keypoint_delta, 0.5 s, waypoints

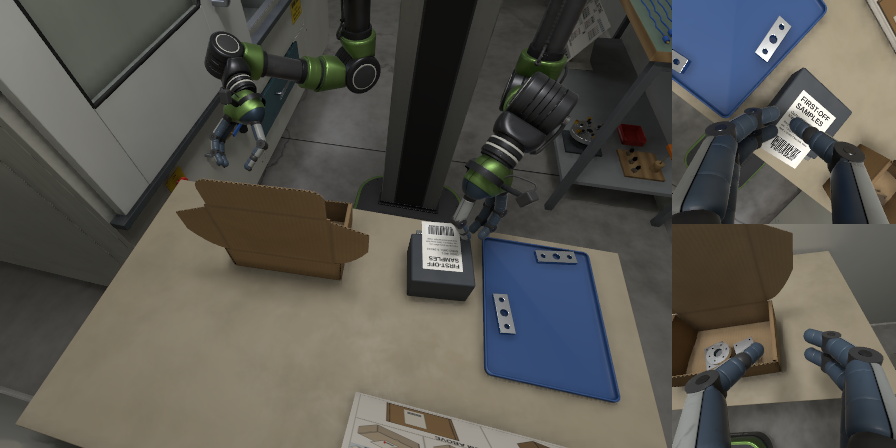R -241 516 538, -20 57 -79, -97 0 25, 44, tips 0 -31 145, 12 30 147, -12 30 147. L 233 538 355, -2 96 -29, -89 -14 -43, 11, tips 0 15 145, 12 -14 147, -12 -13 147. Base. Camera 1472, -4 82 58, 100 4 0

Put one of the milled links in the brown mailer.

R500500499504501499495501501t500500500i500500500m500500501 L560542389474507526534498498t500513500i500487500m500486500 B500500500
